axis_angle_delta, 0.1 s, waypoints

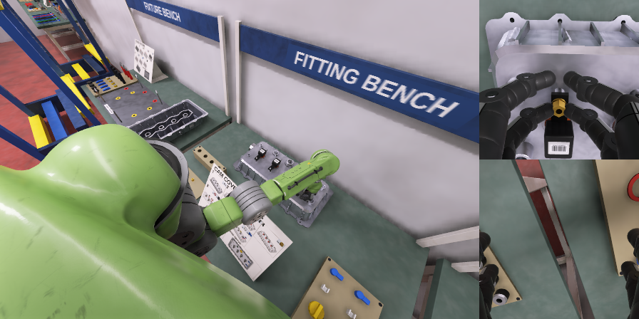R 147 -494 167, 0 0 -100, 42 91 0, 126, tips 18 -74 147, 18 74 147, -18 74 147, -18 -74 147. L 532 14 101, 0 0 -100, 13 99 0, 7, tips 18 11 147, 18 -11 147, -18 -12 146, -18 12 147. Base. Head 38 53. Camera 90 44 806, 47 37 -80, 61 -79 0

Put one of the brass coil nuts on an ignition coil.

right position: 0.0 0.0 0.0; rotation: -1.00 0.06 -0.06 0.1; index: 0.0 0.0 0.0; middle: 0.0 0.0 0.0
left position: 0.2 0.5 0.0; rotation: 0.00 0.01 -1.00 16.5; gripper: 0.6; thumb: 0.0 0.0 0.0; index: 0.0 0.0 0.0; middle: 0.0 1.1 -0.4; ring: 0.0 -1.1 -0.4
base: 0.0 0.0 0.0
head: -0.1 0.0
